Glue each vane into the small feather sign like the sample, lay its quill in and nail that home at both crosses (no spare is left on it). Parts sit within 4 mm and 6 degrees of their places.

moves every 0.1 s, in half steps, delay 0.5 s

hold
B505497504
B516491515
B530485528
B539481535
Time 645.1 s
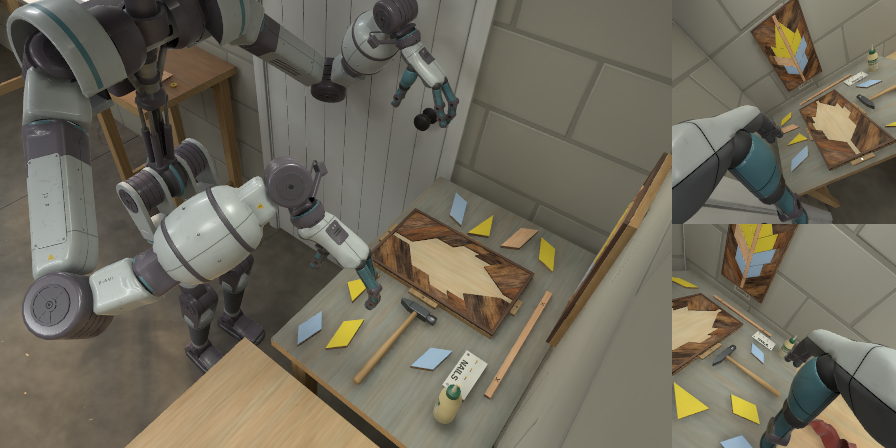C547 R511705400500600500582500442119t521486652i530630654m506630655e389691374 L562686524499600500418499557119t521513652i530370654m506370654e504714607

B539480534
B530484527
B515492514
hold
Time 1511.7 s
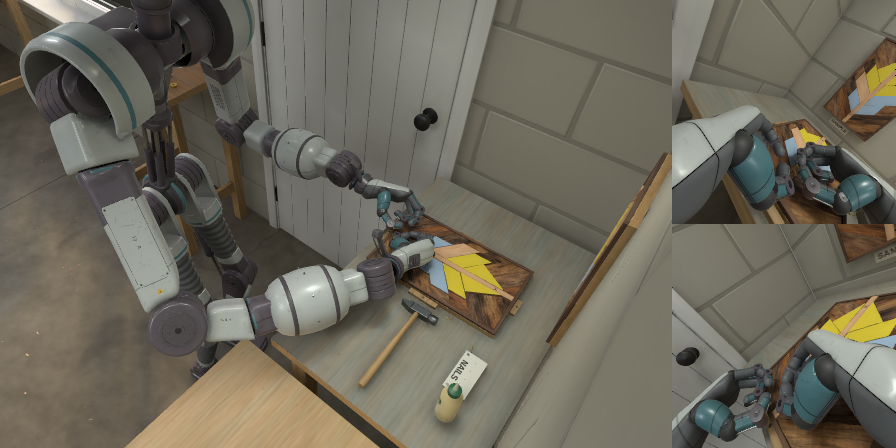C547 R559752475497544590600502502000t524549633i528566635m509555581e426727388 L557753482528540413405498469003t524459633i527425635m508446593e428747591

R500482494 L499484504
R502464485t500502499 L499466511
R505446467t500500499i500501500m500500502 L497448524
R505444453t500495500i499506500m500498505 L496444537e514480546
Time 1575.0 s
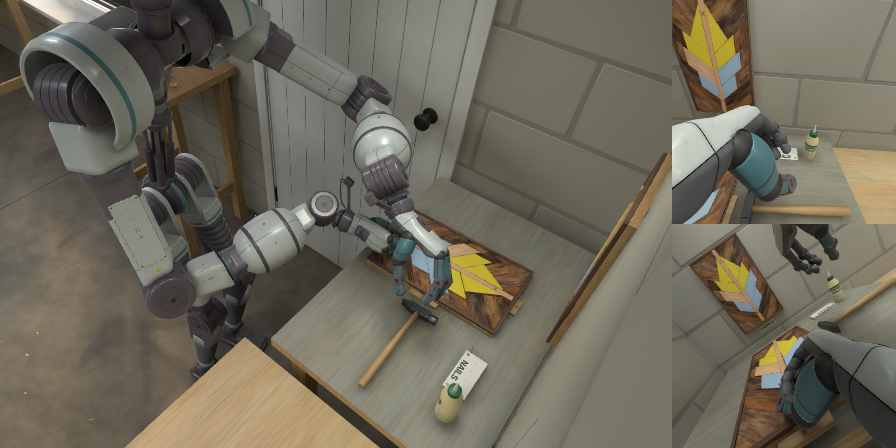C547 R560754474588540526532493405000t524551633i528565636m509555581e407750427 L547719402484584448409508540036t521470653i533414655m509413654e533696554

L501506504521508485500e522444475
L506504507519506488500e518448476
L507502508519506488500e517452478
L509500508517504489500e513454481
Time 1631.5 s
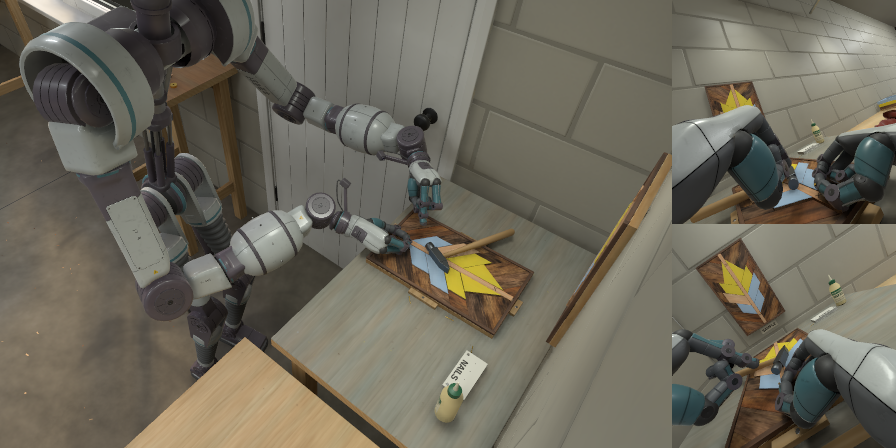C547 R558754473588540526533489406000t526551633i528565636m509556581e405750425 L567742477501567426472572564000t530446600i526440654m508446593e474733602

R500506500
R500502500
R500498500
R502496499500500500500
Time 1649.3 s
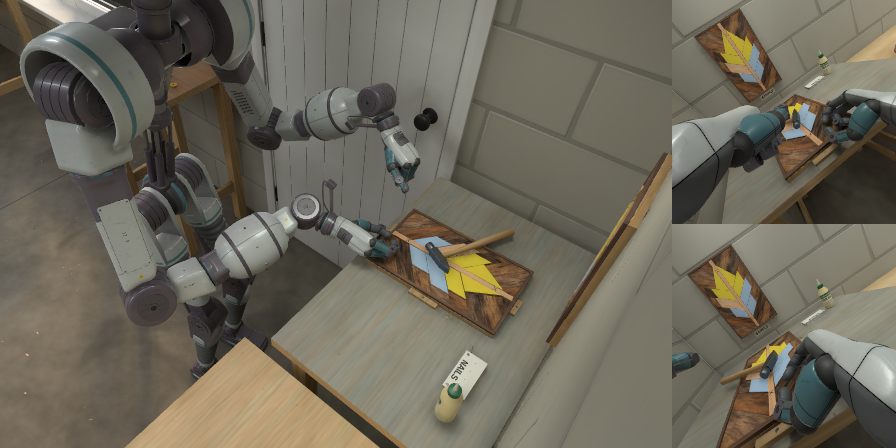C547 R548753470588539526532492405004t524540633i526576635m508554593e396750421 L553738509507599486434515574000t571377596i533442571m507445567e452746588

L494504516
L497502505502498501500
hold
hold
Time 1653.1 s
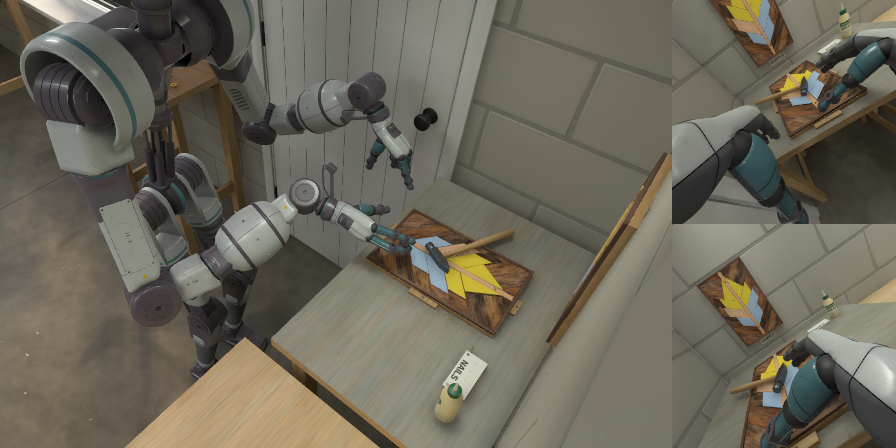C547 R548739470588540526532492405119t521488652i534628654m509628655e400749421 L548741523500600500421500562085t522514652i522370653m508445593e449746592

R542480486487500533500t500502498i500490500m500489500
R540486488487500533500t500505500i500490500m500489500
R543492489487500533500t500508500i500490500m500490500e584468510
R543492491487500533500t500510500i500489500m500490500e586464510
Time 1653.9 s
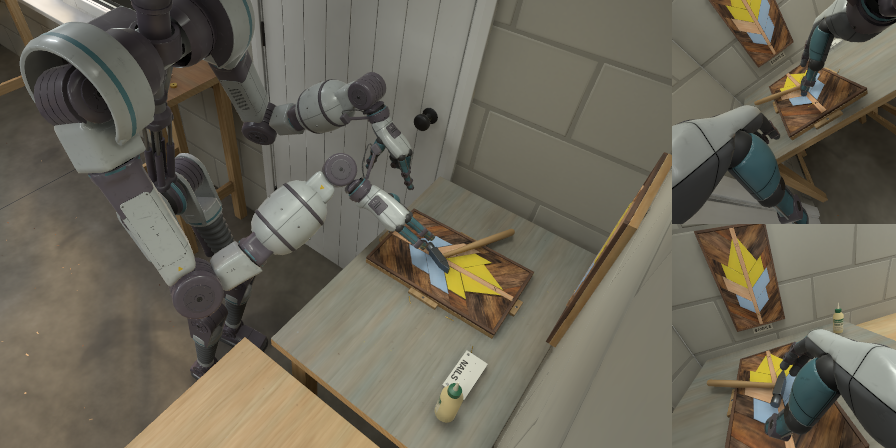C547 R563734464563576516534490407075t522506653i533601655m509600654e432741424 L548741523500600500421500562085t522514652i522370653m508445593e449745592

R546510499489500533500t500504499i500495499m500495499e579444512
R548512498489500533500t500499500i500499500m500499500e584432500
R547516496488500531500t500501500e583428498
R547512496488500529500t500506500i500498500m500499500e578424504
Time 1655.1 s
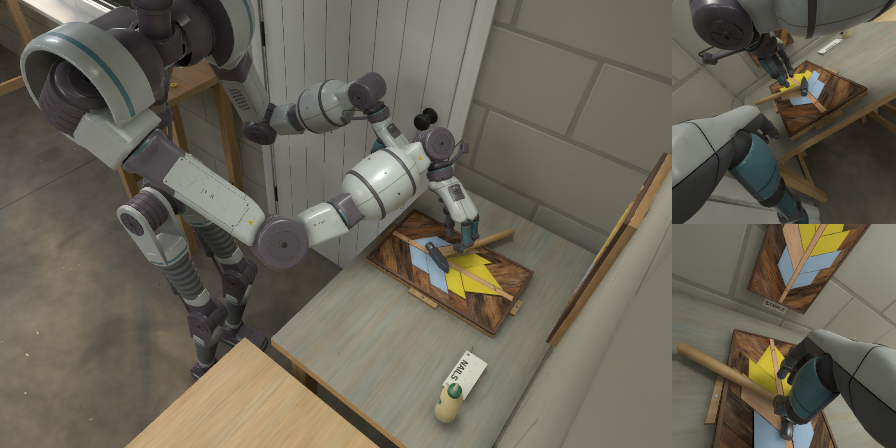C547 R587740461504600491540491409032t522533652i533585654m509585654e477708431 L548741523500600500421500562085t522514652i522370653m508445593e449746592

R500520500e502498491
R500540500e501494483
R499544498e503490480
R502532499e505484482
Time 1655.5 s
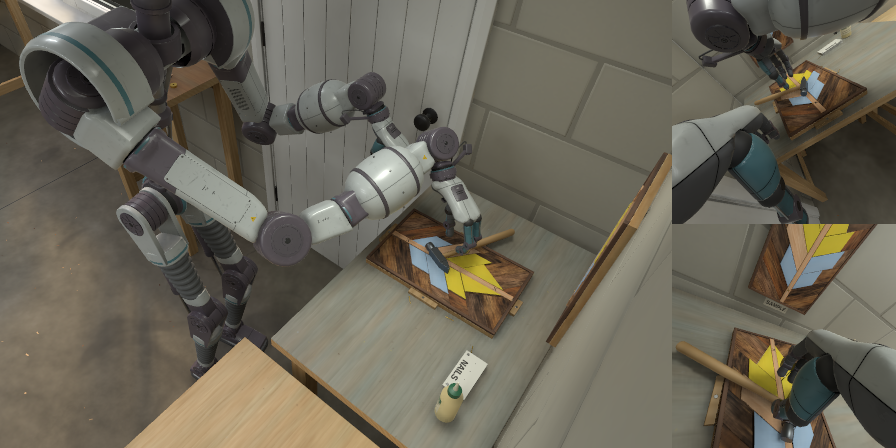C547 R587739461503600491540491409039t521528653i534588654m509588654e477708431 L548741523500600500421500562085t522514652i522370653m508445593e449745592

R500528500e504488486
R498526501e503494489
R500514500
Rt500501500i500499500m500499500
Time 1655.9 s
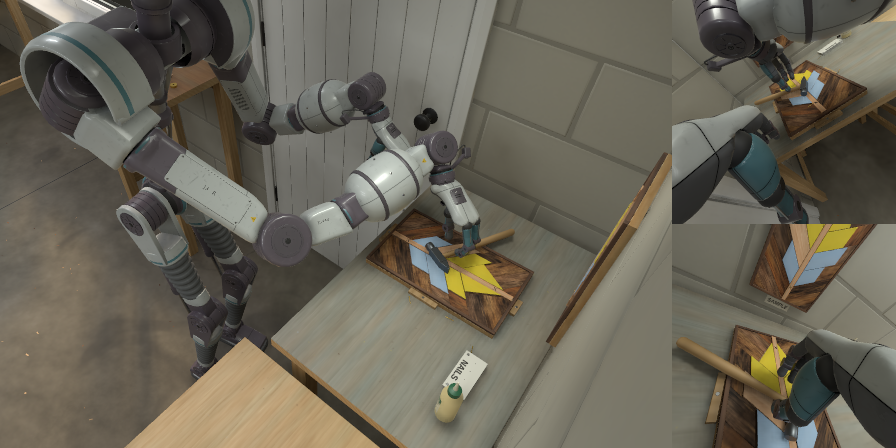C547 R587745461503600491540491409039t521528653i534588654m509588654e478706428 L548741523500600500421500562085t522514652i522370653m508445593e449746592

Rt500504500i500495500m500496500
hold
Ri500495500m500496500
Rt500504500i500495500m500496500
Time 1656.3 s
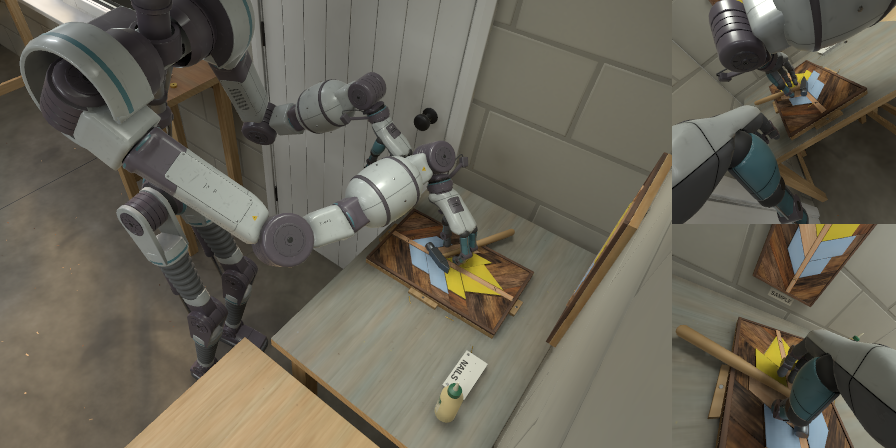C547 R587750461504600491540491409039t521529653i534588654m509588654e478704426 L548741523500600500421500562085t522514652i522370653m508445593e449745592

Ri500495500m500496500
Rt500504500i500495500m500496500
Rt500505500i500495500m500496500
Rt500506500i500495500m500496500
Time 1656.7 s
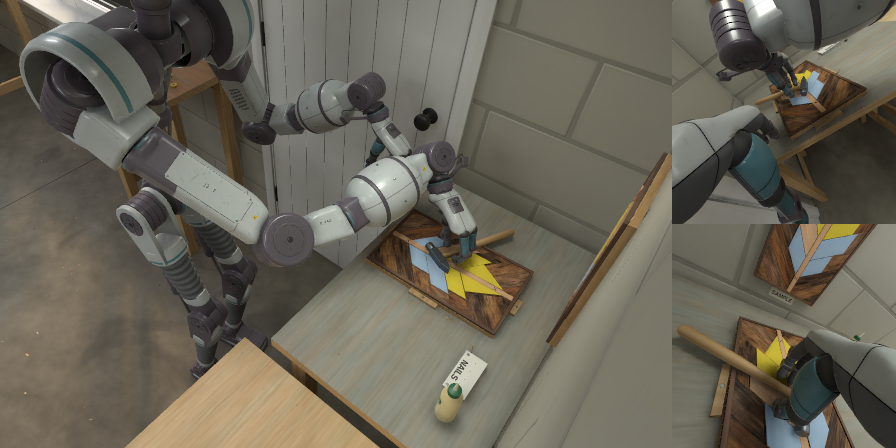C547 R587750461503600492541491409033t521530653i534583655m509584654e478704426 L548741523500600500421500562085t522514652i522370653m508445593e449746592

Rt501506500i499500500m500496500
Rt501506500i500501500m500496500
Rt500507500m501500500
Rt500507500m500501500
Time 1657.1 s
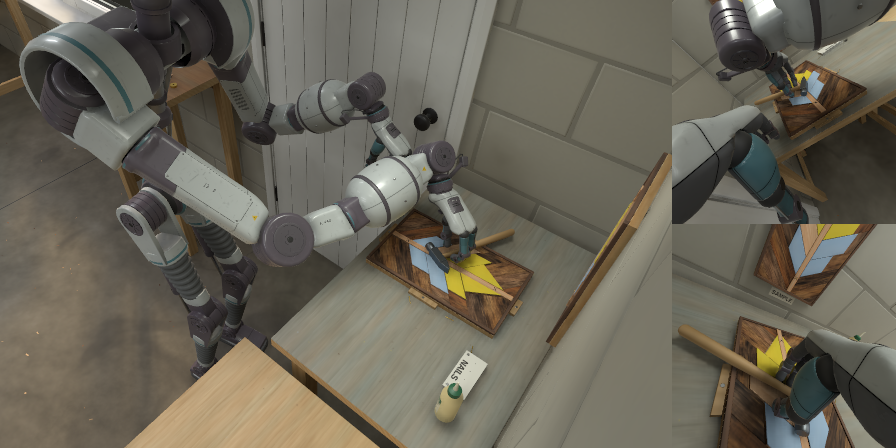C547 R587750461503600492541492409027t521531653i534577655m509579654e478704426 L548741523500600500421500562085t522514652i522370653m508445593e449746592

Rt500507500m500501500
Rt500508499
Rt500508499
Rt500507500
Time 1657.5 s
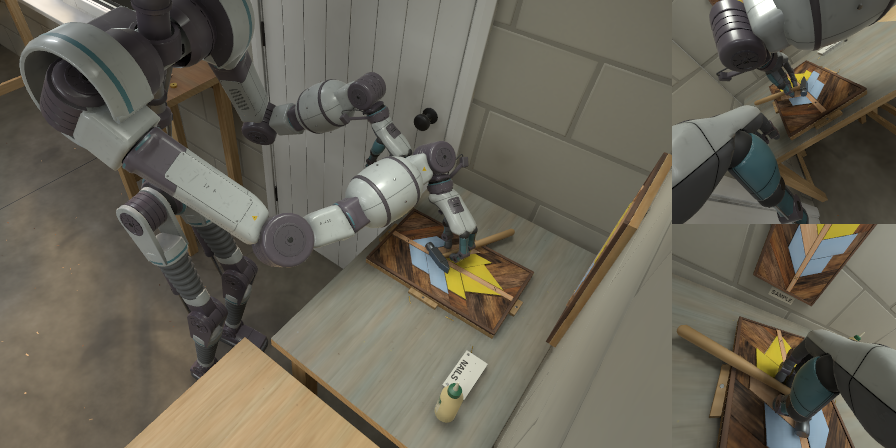C547 R587750461503600492540491409020t521535654i534577655m509575655e478704426 L548741523500600500421500562085t522514652i522370653m508445593e449746592

Rt500506500
Rt500506500
Rt502513495i499492498m500494498
Rt503526488i498486495m499487494
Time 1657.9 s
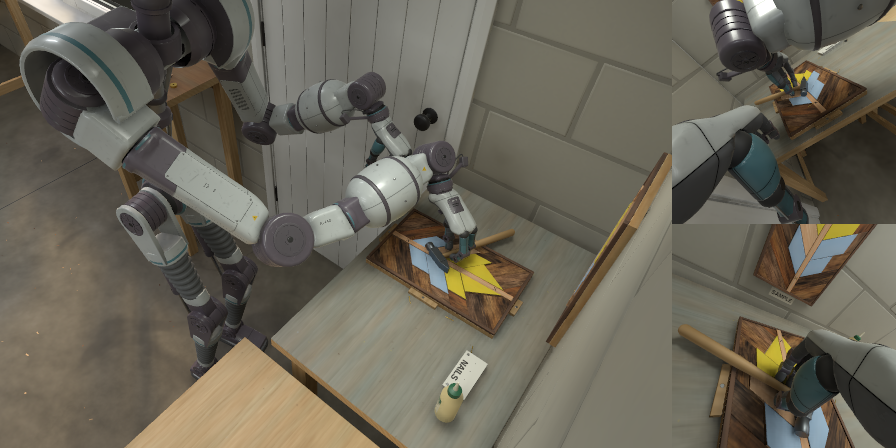C547 R587750461503600492540491409014t521542654i534577655m509577655e478704426 L548741523500600500421500562085t522514652i522370653m508445593e449746592

Rt505536482i497481493m499482491
Rt505535483
Rm499484493
hold
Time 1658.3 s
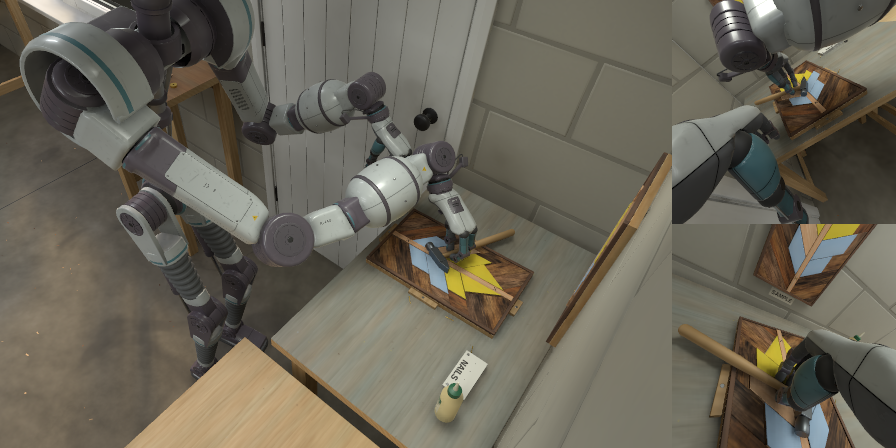C547 R587750461504600492540491409010t521547654i534577655m509577655e478704426 L548741523500600500421500562085t522514652i522370653m508445593e449746592

hold
R500478500e511476482
R499454498e523450464
R498440492500498500500e520444456
R490446488501494502500e506462457
R485462484501482502500e489484449
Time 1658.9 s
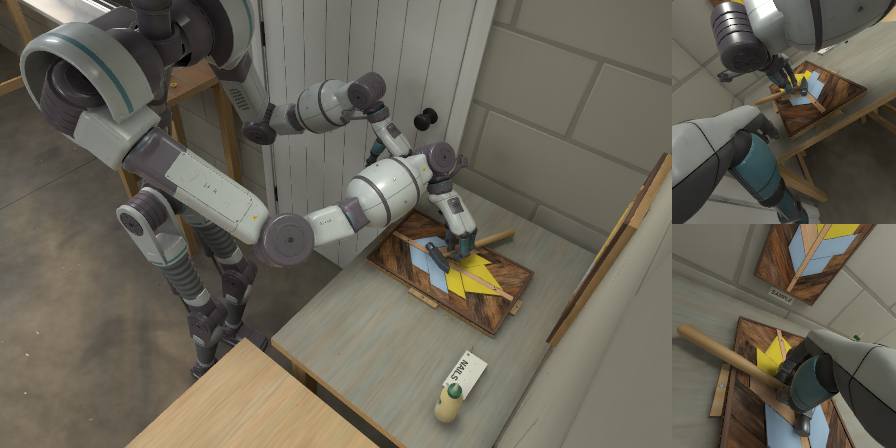C547 R587750461504600491540491409006t521549653i534575654m510575654e478704426 L548741523500600500421500562085t522514652i522370653m508445593e449746592

R484476480500470500500e475494437
R479488473502464499500e466500427
R474494470502464499500e460500422
R472496469500464500500e456498421
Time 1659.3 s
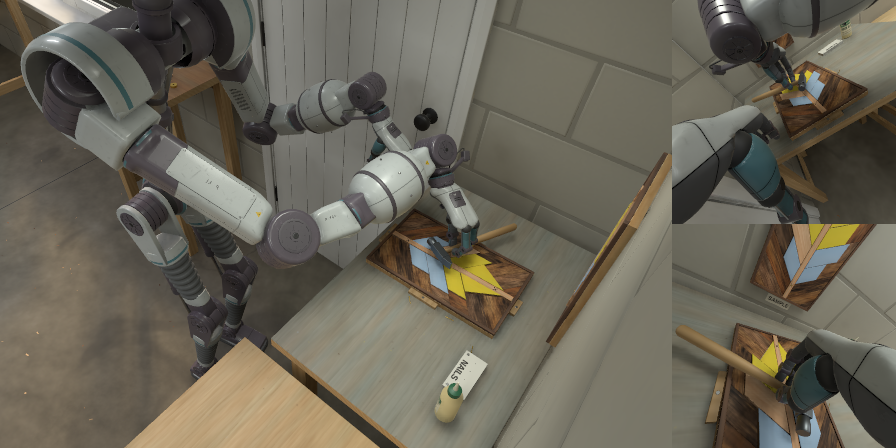C547 R587742460504600491541490409006t521549653i534575654m510575654e482695418 L548741523500600500421500562085t522514652i522370653m508445593e449746592

R474494468500462500500
R474494468502462501500e447506434
R472496469502464501500
R474496468502464499500
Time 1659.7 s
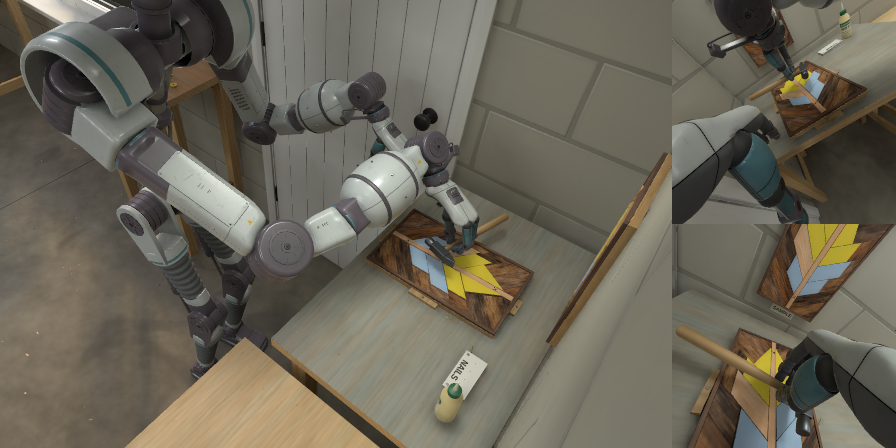C547 R583737455506600492560490421006t521549653i534575654m510575654e476695403 L548741523500600500421500562085t522514652i522370653m508445593e449746592

R474494468500462500500
R474496468500462500500
R474496468502464499500
R474498468502464499500e449480440
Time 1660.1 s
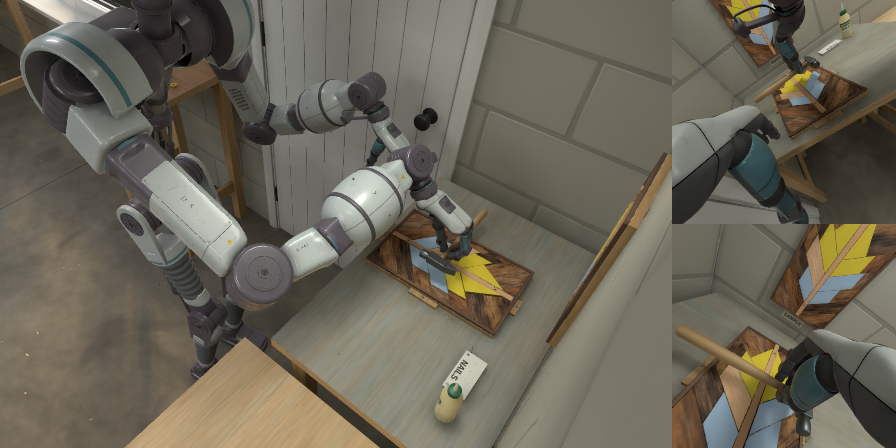C547 R578737449507600494579491440006t521549653i534575654m510575654e465695388 L548741523500600500421500562085t522514652i522370653m508445593e449745592

R474498468502462499500e449476442
R476500468502462501500e451476448
R476500468502464501500e453474454
R476502468502464499500t505533484m498483492e455472455
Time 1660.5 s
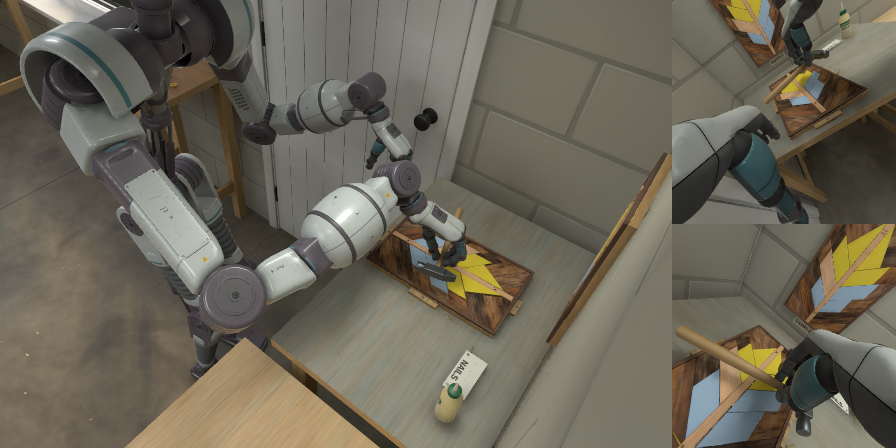C547 R572736442509599495593490464006t521549653i534575654m510575654e454693375 L548741523500600500421500562085t522514652i522370653m508445593e449745592

R476504468502462499500
R476506468501462502500
R476502468501464502500
R476504469502464501500
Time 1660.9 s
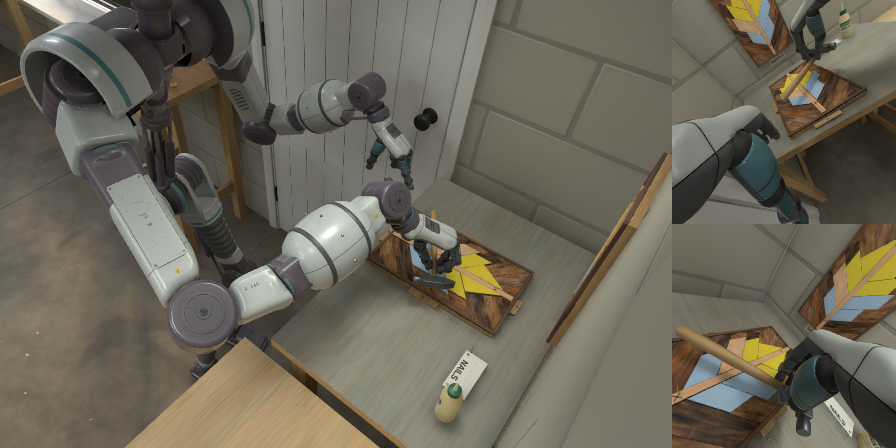C547 R567736435509600498599491491006t521549653i534575654m510575654e444687364 L548741523500600500421500562085t522514652i522370653m508445593e449745592

R476508468502464499500
R478508467502462499500
R478508469502462501500
R478510469501464502500e485472484
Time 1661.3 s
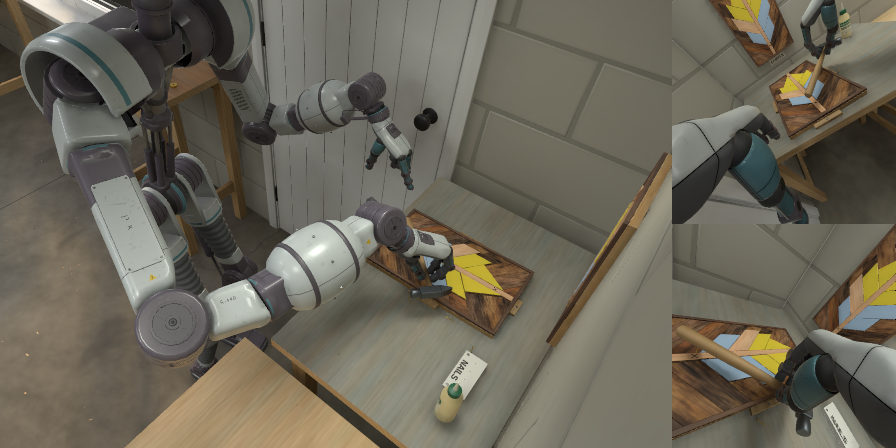C547 R561737429509600500598491519006t521549653i534575654m510575654e436681356 L548741523500600500421500562085t522514652i522370653m508445593e449746592

R478510469501464502500e488478487
R476510468501464502500e487488491
R476512469502464501500e491500497
R479508471502462499500e494506500
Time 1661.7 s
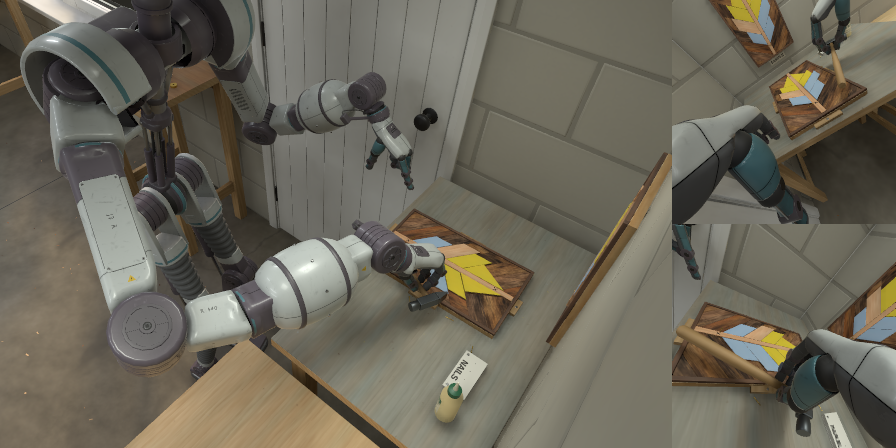C547 R556739422509600503589491545006t521549653i534575654m510575654e430676350 L548741523500600500421500562085t522514652i522370653m508445593e449746592

R478510469500462500500e496510501
R477514471501464502500e501512504
R480514475501466502500e506512507
R486522481501474502500e509512508
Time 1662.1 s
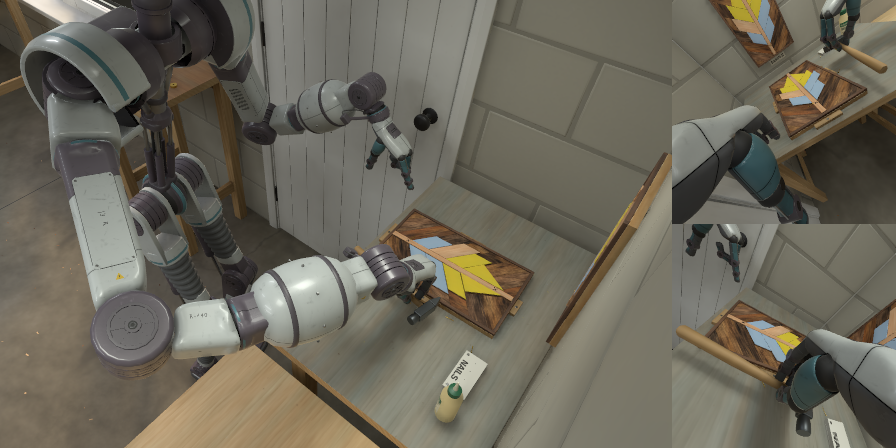C547 R551742416507600505574492567006t521549653i534575654m510575654e427673348 L548741523500600500421500562085t522514652i522370653m508445593e449745592

R490530486501482502500
R492540494
R497540497
R500534500
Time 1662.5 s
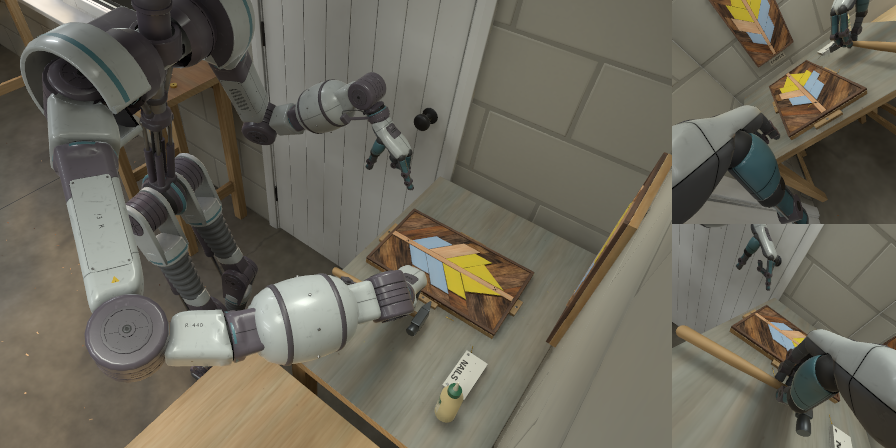C547 R546745410506600507553491584006t521549653i534575654m510575654e427676349 L548741523500600500421500562085t522514652i522370653m508445593e449746592

R500524500 L500500500
R500512500
hold
hold
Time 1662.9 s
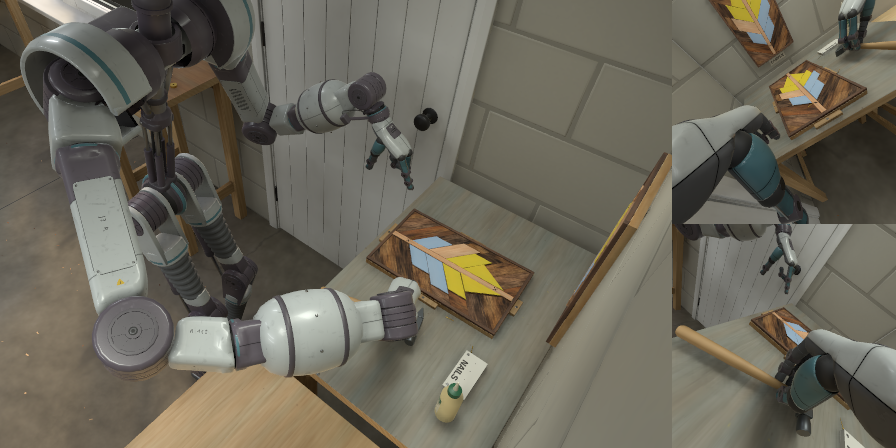C547 R544752407505600508543491590006t521549653i534575654m510575654e427680351 L548741523500600500421500562085t522514652i522370653m508445593e449746592

hold
R500504500t504525489i498487495m498487494
Rt501509497i499495498m499495498
Rt500499500i500501500m501500500
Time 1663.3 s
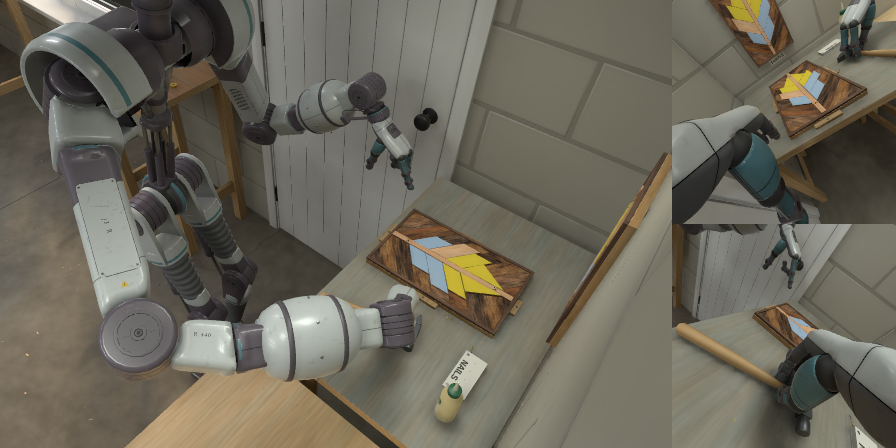C547 R544756407505600508544491590006t521549653i534575654m510575654e428681351 L548741523500600500421500562085t522514652i522370653m508445593e449746592

Rm501501500
Ri500501500m500501500
Rt500500499i500501500m500501500
Rt500497500i500503500m500503500
Rt500490500i500507500m500507500
Rt500483501i499510500m499510500
Rt501479501i499509500m499509500
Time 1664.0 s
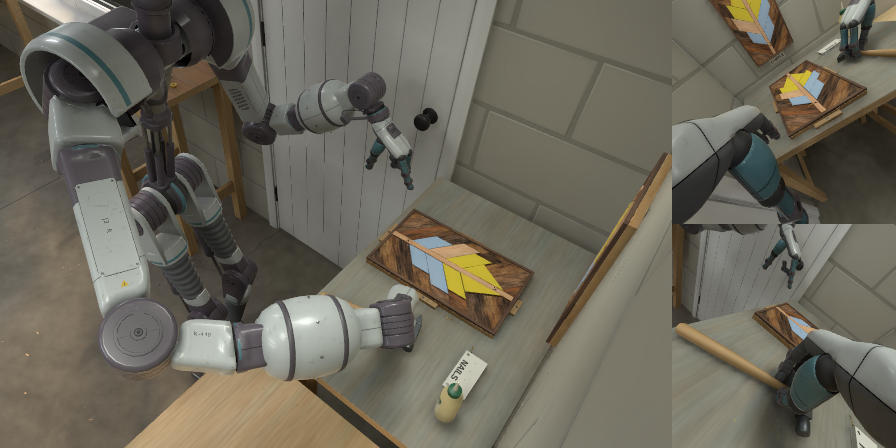C547 R544756407505600508544491590010t521546653i534577654m510577654e428681352 L548741523500600500421500562085t522514652i522370653m508445593e449746592

Rt501481501i500504500m500504500
Rt501485500i500499500m500499500
hold
Rt500493501
Rt499496501
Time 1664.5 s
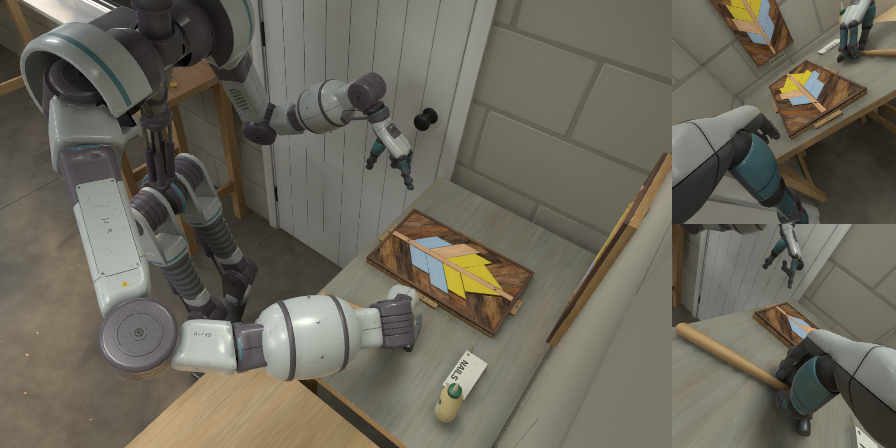C547 R544756407505600508544491590027t521538652i534585654m509586654e428681352 L548741523500600500421500562085t522514652i522370653m508445593e449746592

Rt499497501
Rt499498501
Rt499499501
Rt499500501
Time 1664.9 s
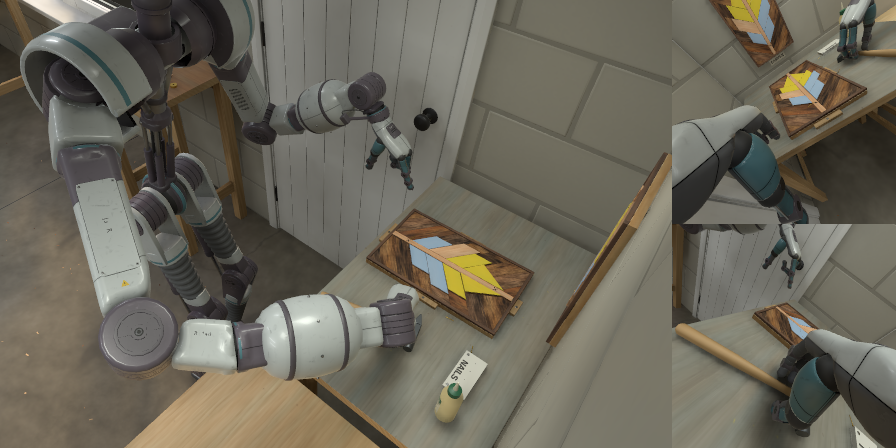C547 R544756407505600507544491590041t522525652i534586654m509586654e428681352 L548741523500600500421500562085t522514652i522370653m508445593e449746592

Rt499501501 Lt500495501i500501500
Rt499501501 Lt500491501i500504501
Rt499501501 Lt500489501i500507502
Rt498502501 Lt500489500i500509501
Lt499489500i499510501
Rt498503500 Lt499489500i499510500
R500508500 Lt500490500i500509500
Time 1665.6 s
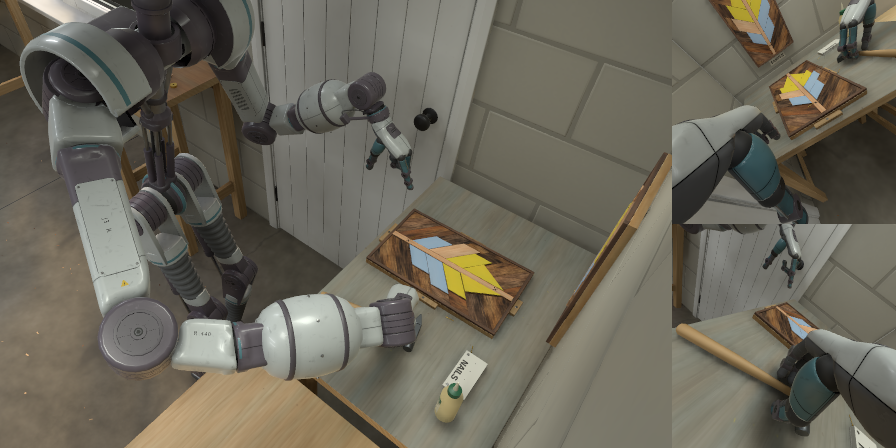C547 R544756407504600507544492590039t522527654i534586654m509586654e428681351 L548741523500600500421500562079t522508653i522372653m508445593e449746592

Rt498503499 Lt500490495i500510500
Rt498503499 Lt502489487i501510495
Rt498504499 Lt502490483i501511489
Lt502494486i502510485
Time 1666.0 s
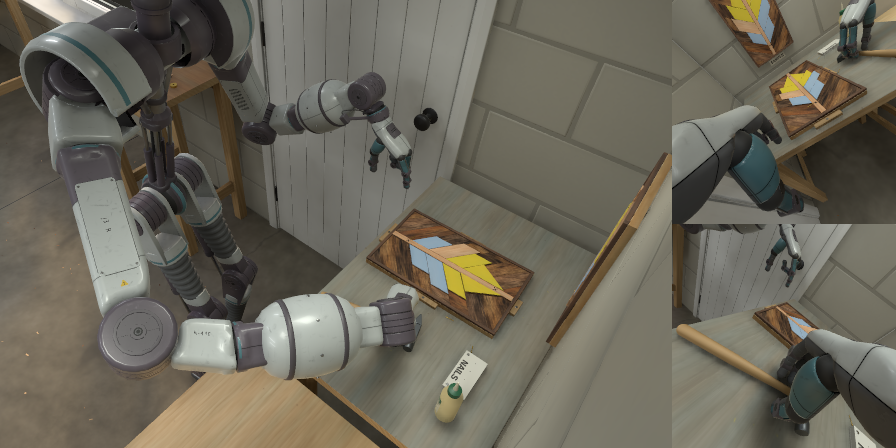C547 R544756407504600507544492590038t522528655i534586654m509586654e428681351 L548741523500600500421500562059t521494653i521385655m508445593e449746592

Rt499504499 Lt501494492i503508486
Lt500492497i502508492
Lt500490499i502509497
Li501510499
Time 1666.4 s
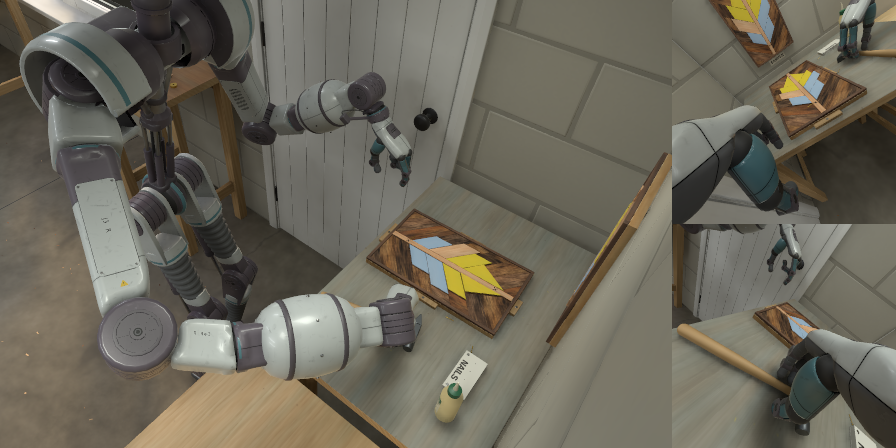C547 R544756407504600507544492590036t521529654i534586654m509586654e428681351 L548741523500600500421500562036t523479641i522400649m508445593e449746592

Li501510500
Rt500501499 Lt500496500i500505500
Lt500494500i501505500
Lt500499500i500501499
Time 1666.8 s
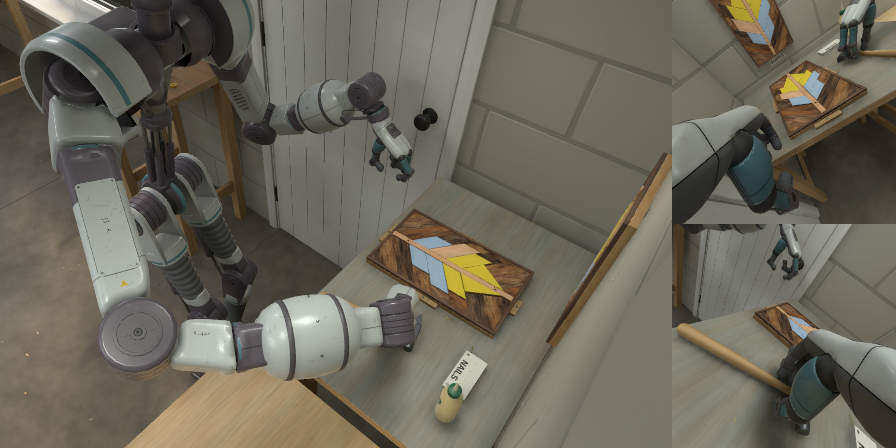C547 R544756407504600507544492590034t521531653i534586654m509586654e428681351 L548741523500600500421500562021t524470633i525412636m508445593e449746592

Lt500503499i501504499m500500498
Rt501501500 Lt500503500i500502500m500501500
Lt500497500m500500501
Rt501500501
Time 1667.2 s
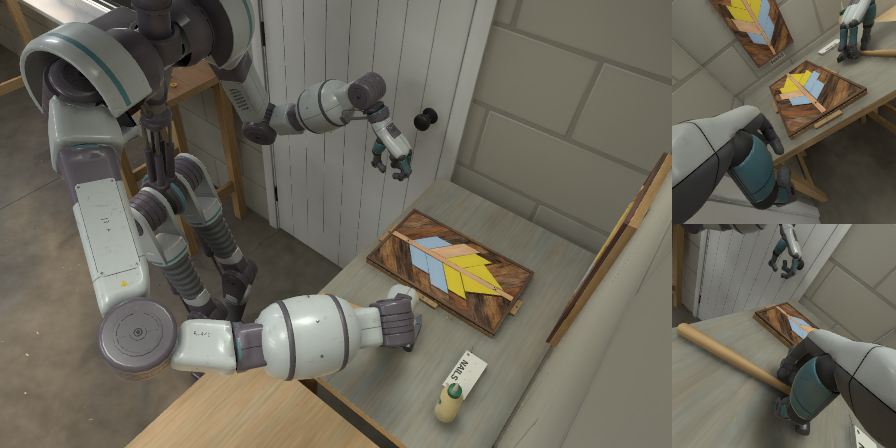C547 R544756407504600507544492590034t521531653i534586654m509586654e428681351 L548741523500600500421500562010t524463634i526421636m508445593e449746592

Lt500495500
Lt500500499i500501500
Lt500499499i500504499m500500497
Lt500499500i500501500m500501500
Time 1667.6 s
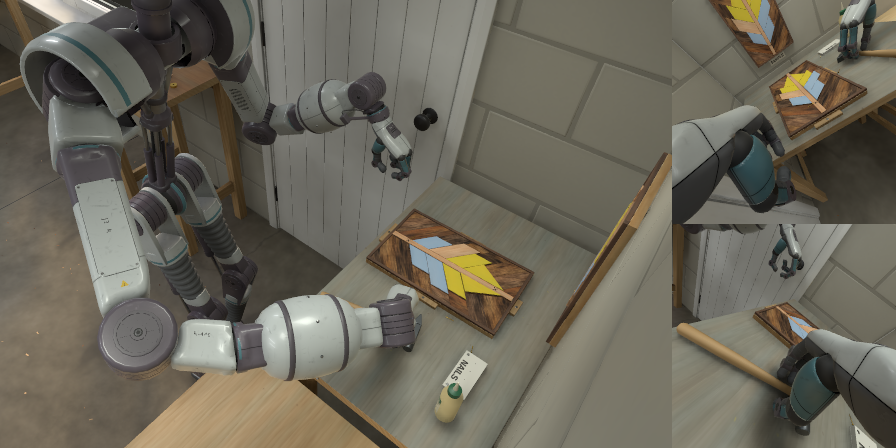C547 R544756407504600507544491590034t521531652i534586654m509586654e428681351 L548741523500600500421500562009t524464633i526424635m508446592e449746592

Lt500499500i500501500
Rt501499500 Lt500499500i500498500m500500502
Lt500499500
Li500499500
hold
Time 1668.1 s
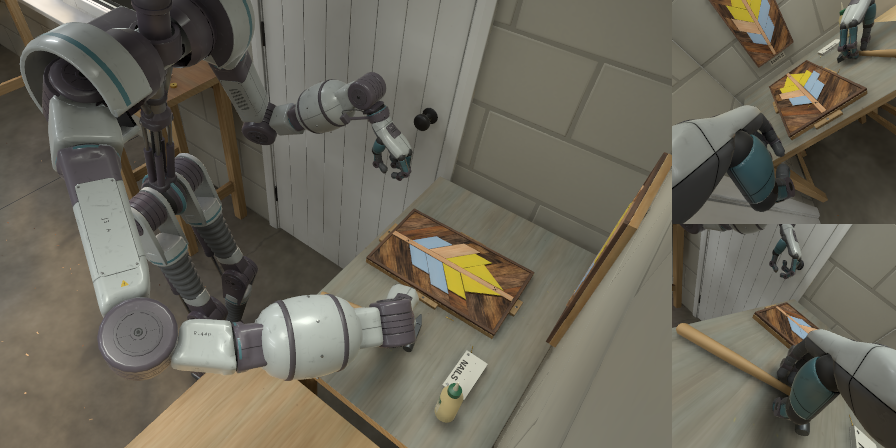C547 R544756407505600507544491590034t521531653i534586654m509586654e428681351 L548741523500600500421500562005t524461633i527426635m508445591e449746592

hold
R500478500t502499501 L507502475496498501500
R501452502e497474488 L514504448492494502500
R510436505503502497500t500500501e499470490 L521502425488492503500
R518444518507506496500t499503499i500499500m500499500e503484495 L524504413487490506500
R538458537516512491500t499506499i500496500m500495500e507508504 L525508407487488506500
R555468552523516485500t499507499i500496500e510526514 L525508407487488504500
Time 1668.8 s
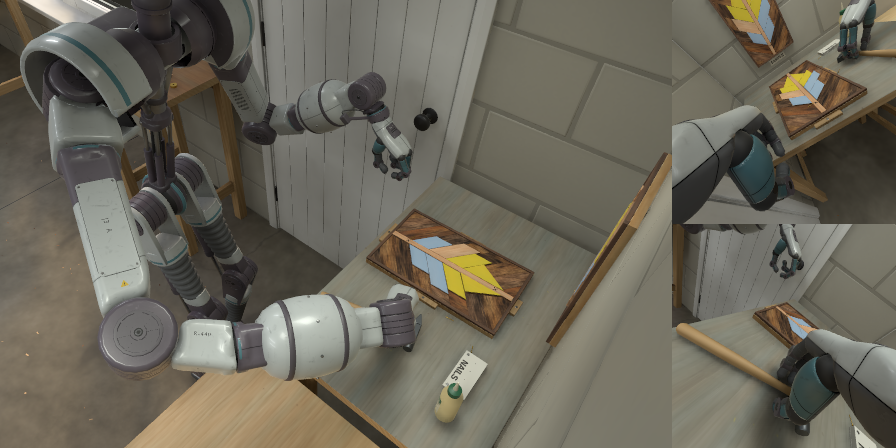C547 R544756407504600507543492590035t521531653i534586654m509586654e428681351 L548741523500600500421500562004t524459633i527424635m508446593e450746590

R564472560526518482500t500504500i500496500m500495500e513536521 L525506409486490502500
R566472562527520479500t500503500i500496500m500496500e512540526 L523508416486490502500e523500464
R565480564527520479500i500498500m500498500e513546530 L518520434e520496490
R566484566525520480500t501511497i499494499m500495498 L515528454496496499500e507500488
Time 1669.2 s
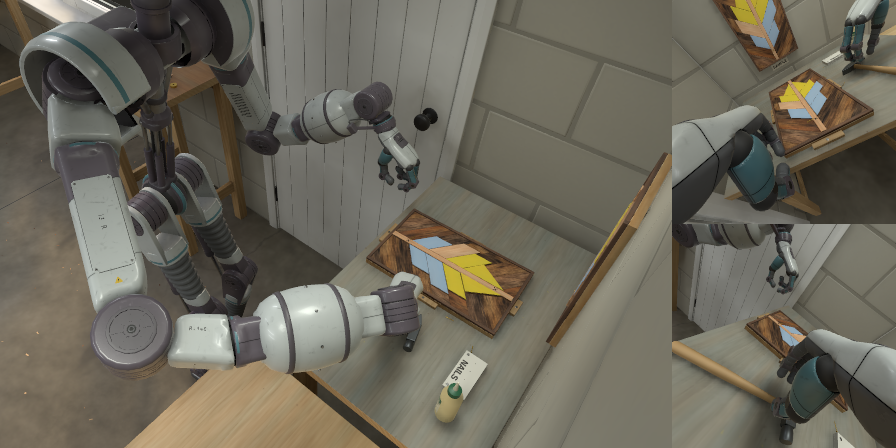C547 R547743410508599511546487588033t522532653i534585654m509585654e428677350 L552742506496600491417502556004t524459633i527424635m508446593e455749575

R566490568525522480500t500499500i500501500m499500500 L510534464
R564500567527522479500t500505499i500497499m500497499 L507538469
R562510567527520479500t499495501i501501500m500501501 L508538471e501500502
R562516569527520479500t500502500i500498500m500499500 L507532475e507498508
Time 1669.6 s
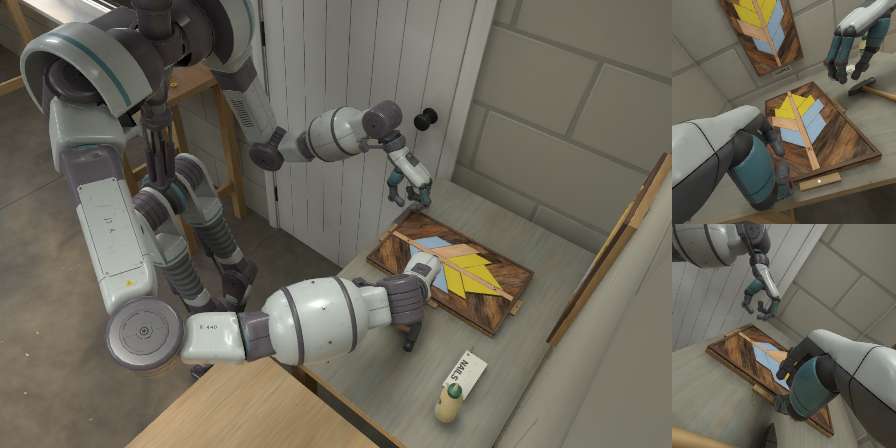C547 R561737424522594527554465576022t522537653i534580654m509579654e432685355 L558744487495598482413504550004t524459633i527424635m508446593e460750565

R565524570527522479500t500496501i500501501m500502501 L505520488
R565528572525522480500 L501508498498500501500
R563528571525522480500e513608634
R560528568525520480500e511602649
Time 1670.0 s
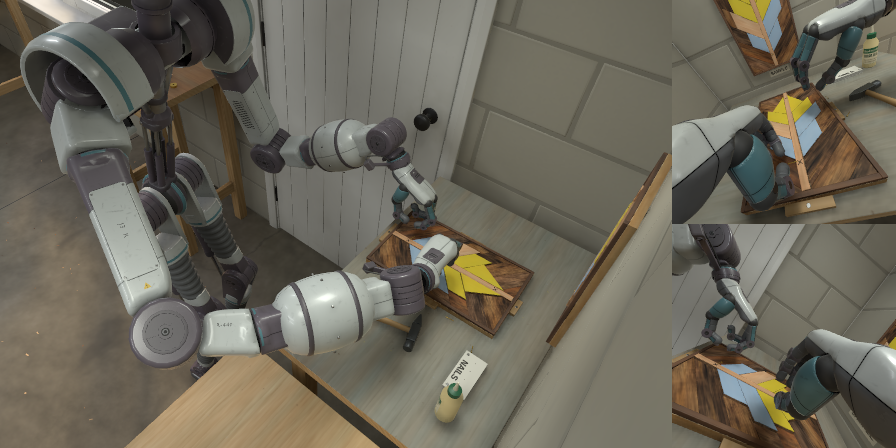C547 R575735439539583540558444559015t522542652i533577654m509577653e436699365 L560751479495598481413505549004t524459633i527424635m508446593e460751563

R548526557520518484500e508584639
R533522542514514490500
R519510522507510494500
R504506507503504497500
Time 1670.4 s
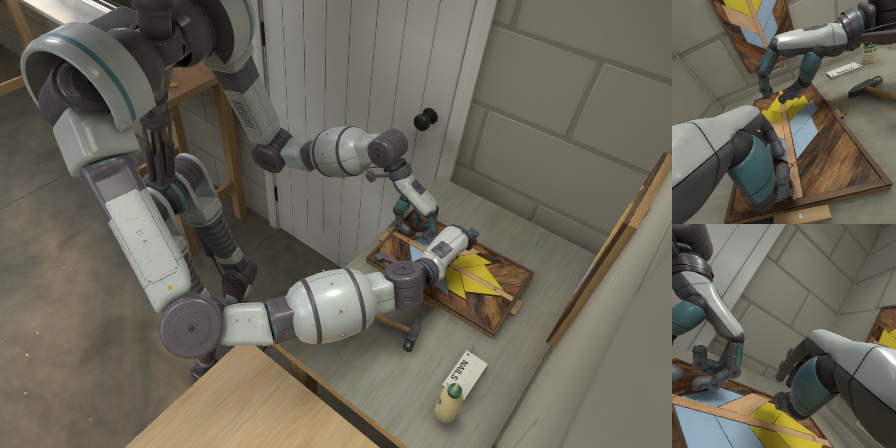C547 R590738454555568549557427538019t522538653i534578655m509578654e439720388 L561754476495598480413505549004t524459633i527424635m508446593e460750563

hold
R500502500
hold
L497506505499500498500
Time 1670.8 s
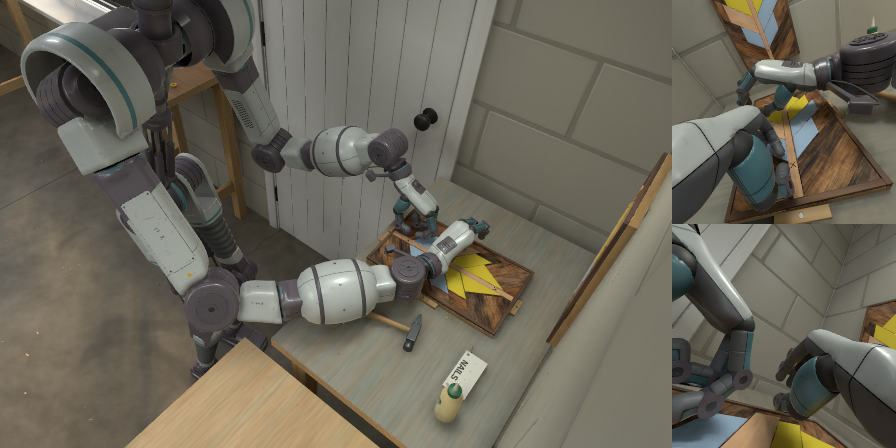C547 R599742465566556551552418522020t522538653i534578655m509578654e441732410 L561754477495598480413505549004t524459633i527424635m508446593e460750563

L493510511
L494512508498498499500
L497508503
L500506500500500500500
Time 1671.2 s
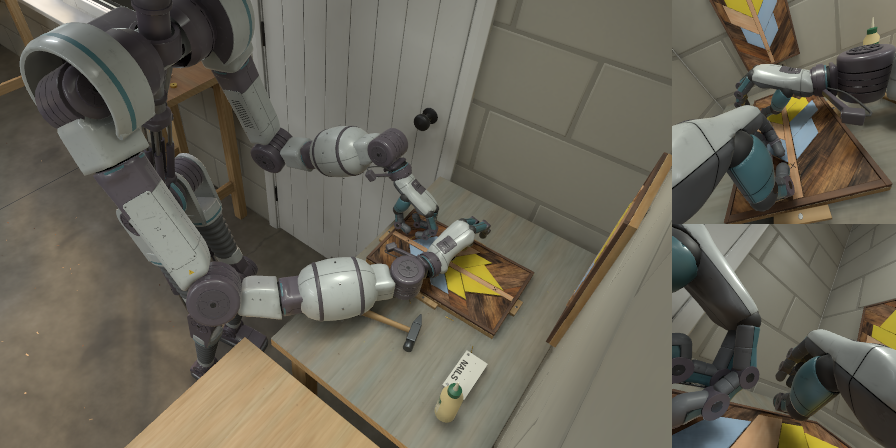C547 R599743465567554550552417521020t522538653i534578655m509578654e440733411 L561754476495598480413505549004t524459633i527424635m508446593e460750563

L502506499
hold
hold
L498500501
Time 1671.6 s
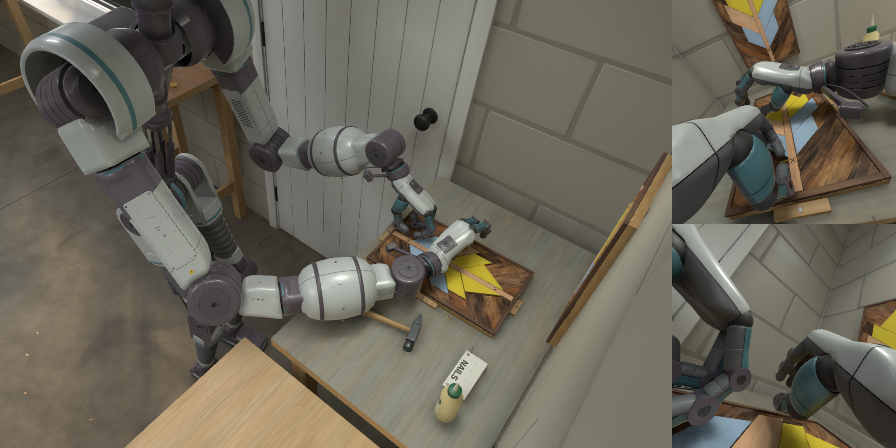C547 R599743465567555550552417521020t522538653i534578655m509578654e440733412 L560756478496598479412507548004t524459633i527424635m508446593e457751565

hold
hold
hold
L500502500
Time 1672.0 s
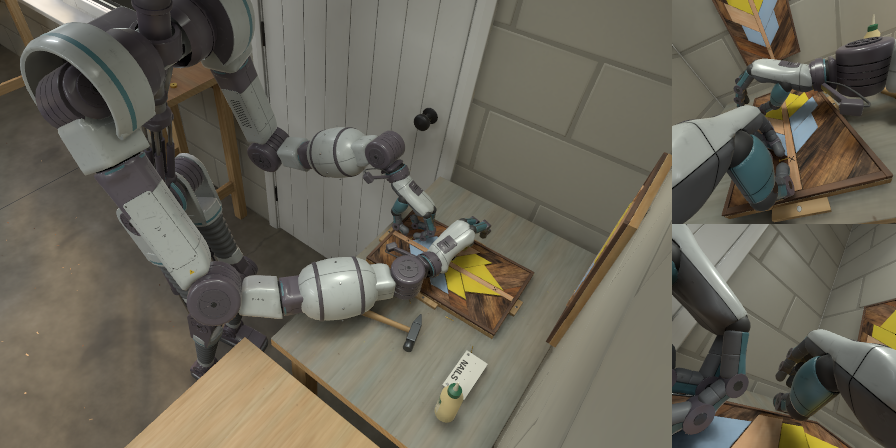C547 R600743465567555550552417521020t522538653i534578655m509578654e440733411 L560757478496598479413507548004t524459633i527424635m508446593e457751565

hold
L498504501
hold
hold
hold
